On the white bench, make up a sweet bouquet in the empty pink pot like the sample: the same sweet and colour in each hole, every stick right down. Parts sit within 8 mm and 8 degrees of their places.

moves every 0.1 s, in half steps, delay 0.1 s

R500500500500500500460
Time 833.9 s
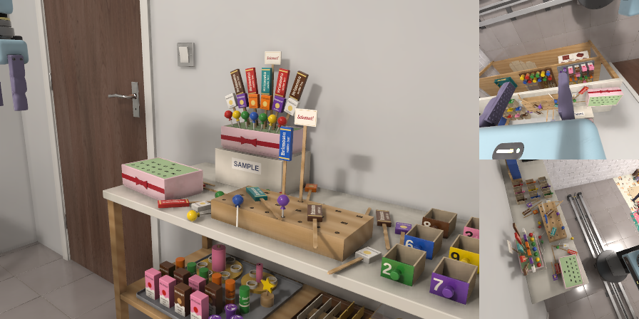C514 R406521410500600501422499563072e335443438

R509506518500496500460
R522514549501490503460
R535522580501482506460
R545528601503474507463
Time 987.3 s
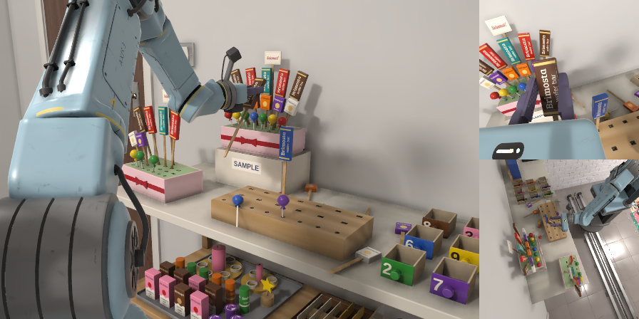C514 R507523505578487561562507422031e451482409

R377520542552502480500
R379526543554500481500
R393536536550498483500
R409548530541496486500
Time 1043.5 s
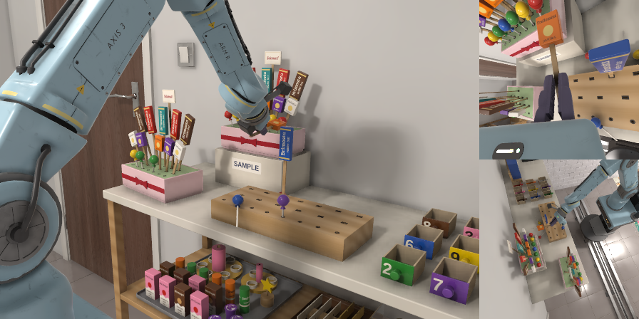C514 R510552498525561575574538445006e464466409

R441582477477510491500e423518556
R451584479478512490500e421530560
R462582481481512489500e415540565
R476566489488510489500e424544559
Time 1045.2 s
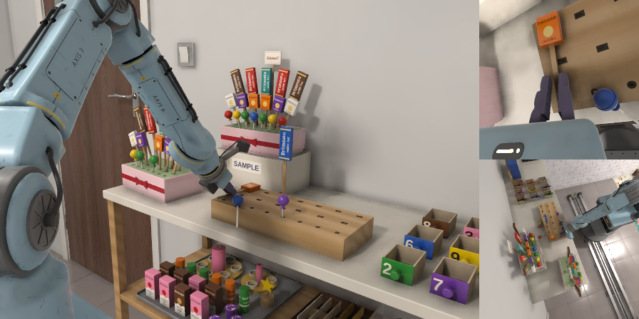C514 R496585491541572557570515430015e439482432

R499498497
R494490491
R490478483
R484468474
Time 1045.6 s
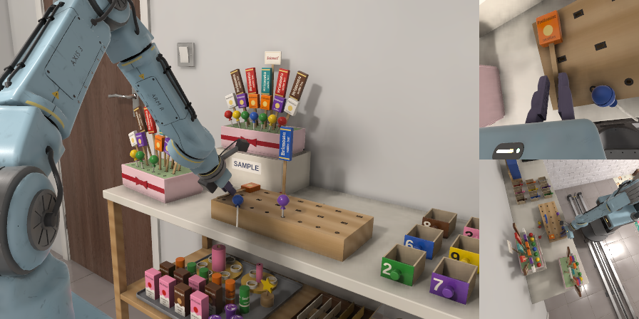C514 R495583490541572557570515430015e438479430

R481462470501502503500
R484448474498512511500
R492440480495524521500
R506450495496540531500
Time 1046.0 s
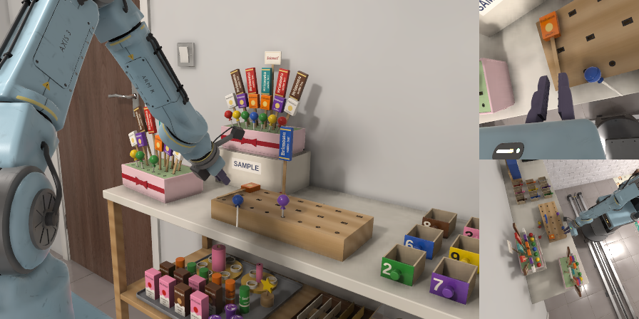C514 R492571484539577550559521422015e437469421

R519468508495552535534
R525480517494558537500
R525484520496560538500
R526490522496560538500e526524522
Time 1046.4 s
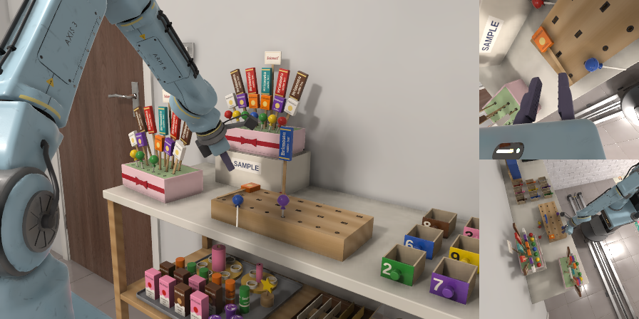C514 R496567487535587533519528406040e444468419

R526494525494558537500e525532531
R524498526494556537500e527538535
R525500524494558534500e531544536
R522504525491560535500e535554538
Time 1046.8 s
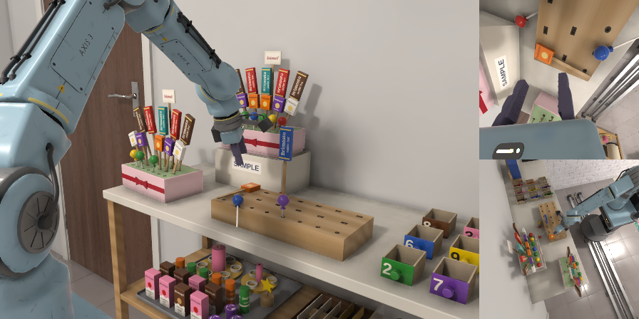C514 R502566493521596517470523407049e450476426

R520512523491560535500
R517524521490552529500
R513536516489542524500
R505546511490526515500
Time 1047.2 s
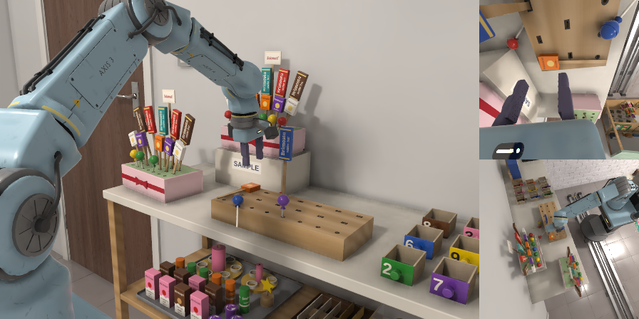C514 R506570497503600504434505425049e458490435

R502544504493512510500
R501526503497504505500
hold
R498500499
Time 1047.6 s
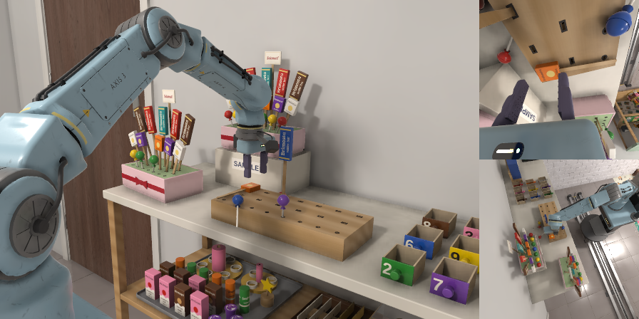C514 R506576498498600501429499429049e461496437

hold
hold
R499528502498502499500
R499552502
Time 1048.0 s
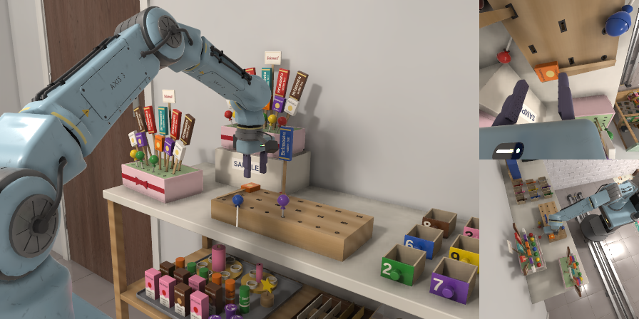C514 R506578498499600500429499430049e461496438

R499552502
R500530500
R498518499
R500510500
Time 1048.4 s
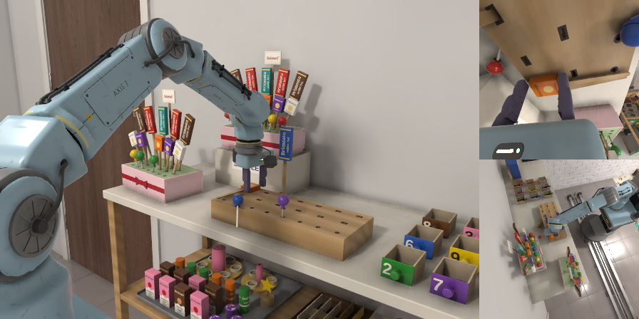C514 R506587498499600500429499430049e461500440

R500502500
hold
R499500502500500500489
hold
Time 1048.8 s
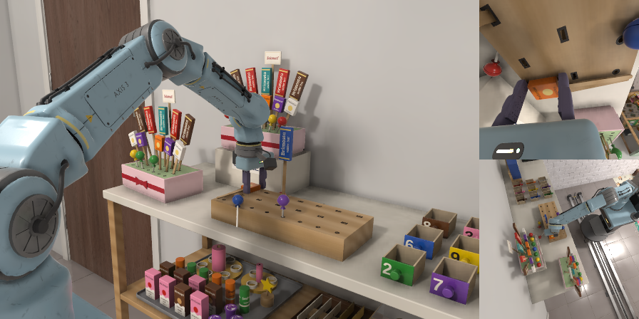C514 R506587498499600500429499430047e461501440

hold
hold
hold
R500494500500500500494
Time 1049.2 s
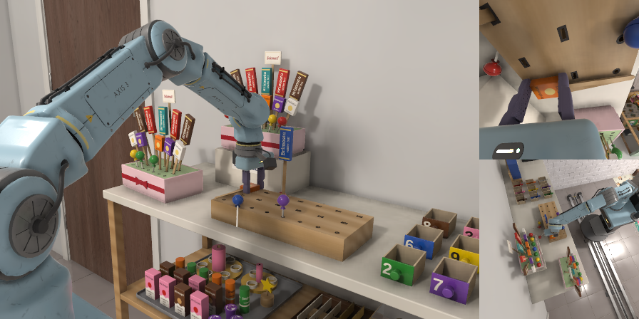C514 R506587498499600500429499430041e461501440

R500484500
R501470498
R501460498e492482494
R500456500
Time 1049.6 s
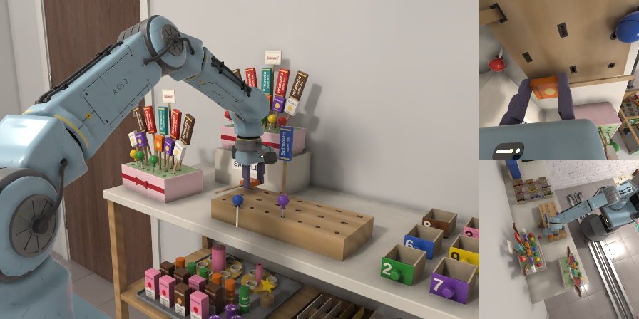C514 R506581498499600500429499430041e461498439

R499456502
R501472498
R501490498
hold
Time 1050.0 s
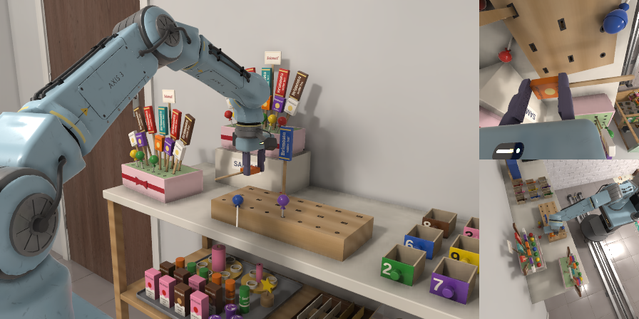C514 R506575498499600500429499430041e460495437

hold
R502470504501504491500
R502438508501508481500
R479412510500514471500
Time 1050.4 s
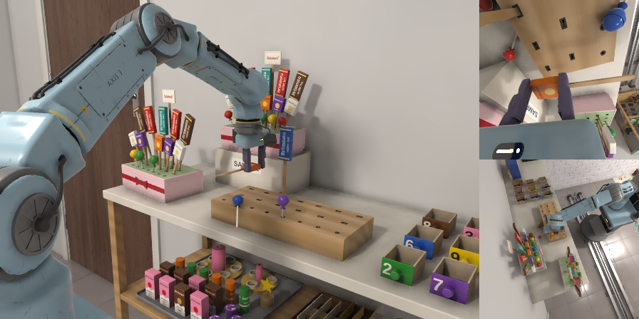C514 R506568499505600500427504432041e457492437

R455408513501520462500
R434404516503522456500e377464492
R423412518507522454500
R413420521514522454500
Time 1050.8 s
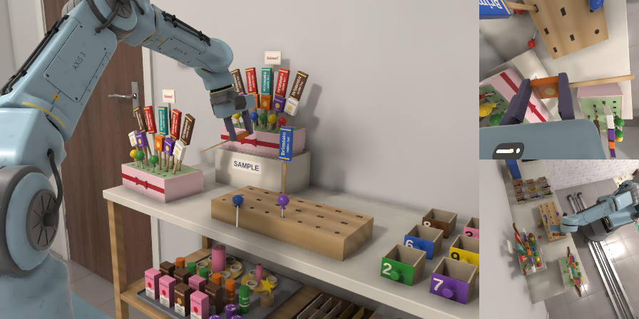C514 R494549502535594500422529445041e433484434

R408426525520518453500
R405436532527514453500
R400448541531510454500
R397462549536504454500e368548488
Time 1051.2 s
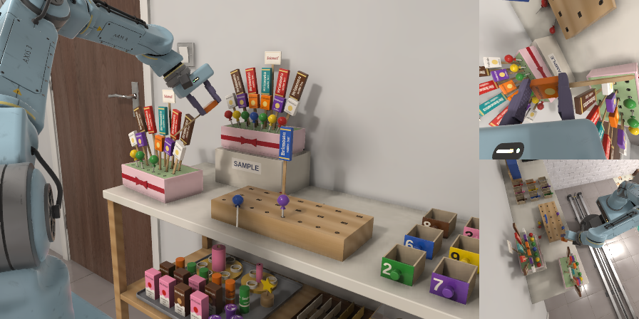C514 R474535509565576510432563462041e406485430

R394474556540498455500
R394486563543490454500
R398496568546484454500
R408510568543478454500
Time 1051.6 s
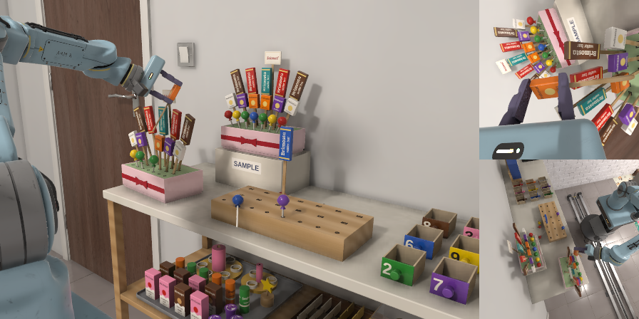C514 R452531521584543533459590484041e380501428

R417524569540472452500
R445540564530466453500e446646509
R470554559520464453500e470644509
R491570545506468463500e489632512
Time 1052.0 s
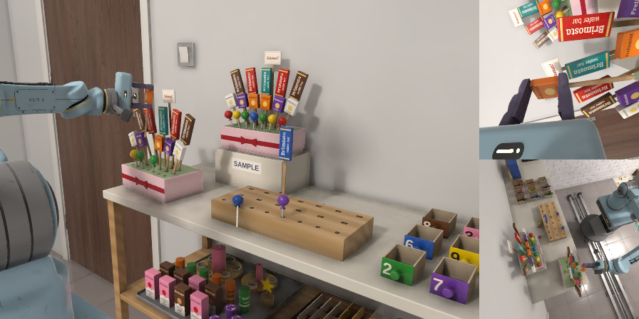C514 R440538535581504558494600502041e368531429

R503584531492472476500e499608509
R510576517487480487500
R509562508488488497500
R505536503
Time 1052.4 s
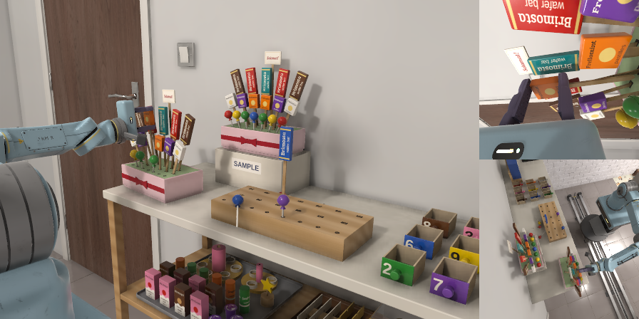C514 R441554540571499570506600495041e368548430

R504514501496500502500
hold
hold
hold
